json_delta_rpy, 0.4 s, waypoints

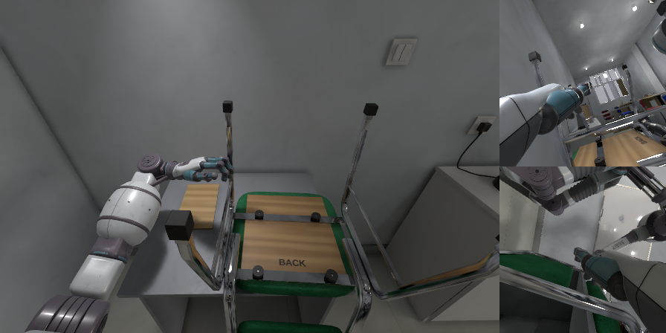R 436 -294 700, 75 57 -34, -53 82 21, 0, tips 83 118 98, 33 101 130, 7 105 137. L 742 93 942, -25 -78 -57, -8 61 -79, 0, tips 84 -118 99, 33 -101 130, 6 -106 138. Base. Head 0 35. Camera 227 0 1398, 81 0 -58, 0 -100 0

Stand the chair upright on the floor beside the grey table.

{"right": {"position": {"x": 36.1, "y": 20.6, "z": -15.7}, "thumb": {"thumb_x": 0.8, "thumb_y": 0.1, "thumb_z": 0.3}, "index": {"index_x": 0.3, "index_y": 0.2, "index_z": 0.4}, "middle": {"middle_x": 0.0, "middle_y": 0.2, "middle_z": 0.1}}, "left": {"position": {"x": -16.4, "y": -41.4, "z": -37.2}, "rotation": {"roll": -0.5, "pitch": 0.0, "yaw": 0.2}, "thumb": {"thumb_x": 0.3, "thumb_y": -0.6, "thumb_z": -0.7}, "index": {"index_x": -0.1, "index_y": 0.1, "index_z": 0.1}, "middle": {"middle_x": 0.0, "middle_y": 0.2, "middle_z": 0.0}}, "base": {"forward": 0.1, "left": 0.0, "turn_left": 0.0}}
